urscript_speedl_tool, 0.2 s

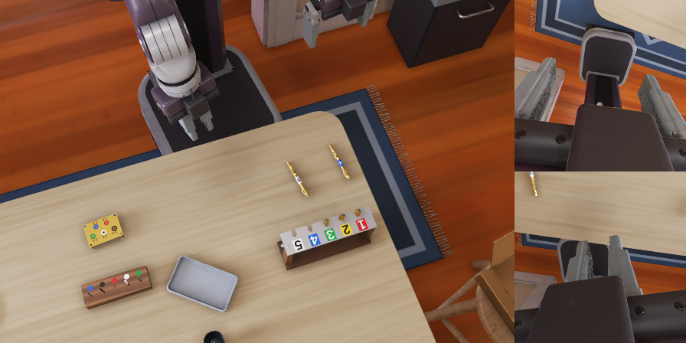R -100 950 487, 14 98 -14, -81 3 -59, 22. L 143 885 651, 0 100 0, -90 -1 -45, 94. Camera 1179, 0 92 39, 100 0 0

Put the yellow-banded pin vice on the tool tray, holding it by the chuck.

speedl(in_tool([0.113, -0.165, 0.107, 0.05, 0.56, -0.22]), a=5) # right
rq_move(195) # right
speedl(in_tool([0.018, -0.139, -0.003, 0.00, 0.00, 0.00]), a=5) # left
rq_move(0) # left
